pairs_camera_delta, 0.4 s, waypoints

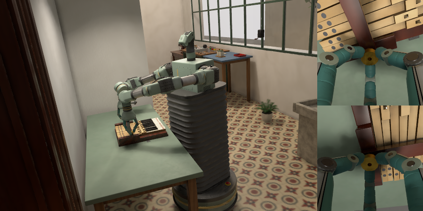R -247 98 1985, 12 94 31, -46 33 -83, 20, tips 0 -18 145, 15 9 145, -17 9 146. L -182 172 1738, 12 94 31, 90 -24 37, 20, tips 0 17 145, 16 -9 145, -17 -9 145. Base. Camera 771, -12 -94 -31

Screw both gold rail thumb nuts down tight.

R: position x=+0 y=-1 z=-1 rotation rx=+0.0 ry=+0.2 rz=+0.1 grip=-13 thumb thumb_x=+0 thumb_y=+1 thumb_z=+0 index index_x=-1 index_y=+0 index_z=+0 middle middle_x=+1 middle_y=+0 middle_z=+0 | L: position x=+0 y=-1 z=+0 rotation rx=+0.1 ry=+0.6 rz=+0.2 grip=-13 thumb thumb_x=+0 thumb_y=-1 thumb_z=+0 index index_x=-1 index_y=+0 index_z=+0 middle middle_x=+0 middle_y=+0 middle_z=+0 | base forward=+0 left=+0 turn_left=+0.0
